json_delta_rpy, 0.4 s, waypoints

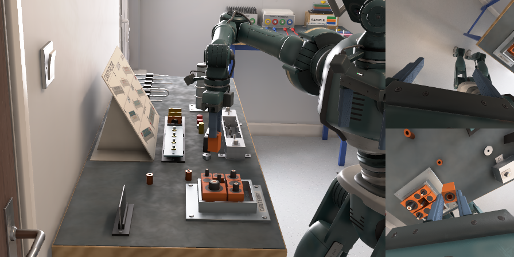R 323 -261 150, -1 -1 -100, -64 -77 1, 28. L 283 305 346, 0 0 -100, 0 -100 0, 110. Base. Camera 931 1109 696, -35 -87 -34, -93 36 3

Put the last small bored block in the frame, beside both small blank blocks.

{"right": {"position": {"x": 33.6, "y": 115.7, "z": -10.3}, "rotation": {"roll": 0.0, "pitch": -0.4, "yaw": 19.9}, "grip": 0.15}, "left": {"position": {"x": 0.1, "y": 0.2, "z": 0.1}, "rotation": {"roll": -0.1, "pitch": 0.0, "yaw": 0.0}}, "base": {"forward": -0.1, "left": 0.0, "turn_left": 0.0}}
